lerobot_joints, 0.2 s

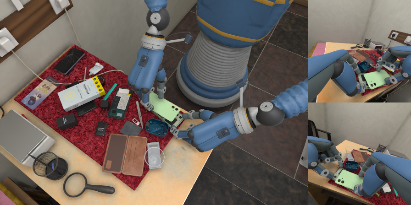R joints 125 8 29 93 -111 -20 114, 802 -42 815, 3 26 -97, 100 -6 2, 22, tips 27 43 198, 27 111 200, 11 72 103, -18 68 92. L joints 102 34 50 78 -4 -15 -18, 826 95 798, -13 -70 -71, -98 17 1, 26, tips 26 -40 198, 27 -112 199, 11 -71 103, -19 -68 92. Torso joints 132. Camera 1147 191 1561, -39 -27 -88, -55 83 -1
{"right_j1.pos": 124.9, "right_j2.pos": 7.6, "right_j3.pos": 29.3, "right_j4.pos": 93.5, "right_j5.pos": -110.6, "right_j6.pos": -20.3, "right_j7.pos": 114.3, "right_grip.pos": 14, "right_thumb_x.pos": 27.0, "right_thumb_y.pos": 43.1, "right_thumb_z.pos": 198.2, "right_index_x.pos": 27.4, "right_index_y.pos": 110.8, "right_index_z.pos": 200.1, "right_middle_x.pos": 11.0, "right_middle_y.pos": 71.6, "right_middle_z.pos": 103.3, "right_ring_x.pos": -18.3, "right_ring_y.pos": 67.9, "right_ring_z.pos": 91.6, "left_j1.pos": 101.6, "left_j2.pos": 34.0, "left_j3.pos": 50.1, "left_j4.pos": 78.4, "left_j5.pos": -4.3, "left_j6.pos": -15.2, "left_j7.pos": -17.5, "left_grip.pos": 17, "left_thumb_x.pos": 26.4, "left_thumb_y.pos": -39.9, "left_thumb_z.pos": 197.9, "left_index_x.pos": 27.4, "left_index_y.pos": -112.0, "left_index_z.pos": 199.5, "left_middle_x.pos": 11.0, "left_middle_y.pos": -71.5, "left_middle_z.pos": 103.4, "left_ring_x.pos": -18.6, "left_ring_y.pos": -67.8, "left_ring_z.pos": 92.1, "t1.pos": 131.5}

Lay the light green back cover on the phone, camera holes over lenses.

{"right_j1.pos": 124.9, "right_j2.pos": 5.0, "right_j3.pos": 30.1, "right_j4.pos": 93.8, "right_j5.pos": -110.2, "right_j6.pos": -26.0, "right_j7.pos": 122.0, "right_grip.pos": 4, "right_thumb_x.pos": 26.9, "right_thumb_y.pos": 47.9, "right_thumb_z.pos": 197.2, "right_index_x.pos": 28.1, "right_index_y.pos": 105.0, "right_index_z.pos": 199.0, "right_middle_x.pos": 11.1, "right_middle_y.pos": 71.6, "right_middle_z.pos": 103.2, "right_ring_x.pos": -18.2, "right_ring_y.pos": 67.9, "right_ring_z.pos": 91.5, "left_j1.pos": 101.6, "left_j2.pos": 33.9, "left_j3.pos": 50.1, "left_j4.pos": 78.4, "left_j5.pos": -4.3, "left_j6.pos": -15.1, "left_j7.pos": -17.5, "left_grip.pos": 7, "left_thumb_x.pos": 26.5, "left_thumb_y.pos": -44.9, "left_thumb_z.pos": 196.9, "left_index_x.pos": 28.0, "left_index_y.pos": -106.8, "left_index_z.pos": 198.7, "left_middle_x.pos": 11.0, "left_middle_y.pos": -71.6, "left_middle_z.pos": 103.5, "left_ring_x.pos": -18.5, "left_ring_y.pos": -67.9, "left_ring_z.pos": 91.9, "t1.pos": 131.1}
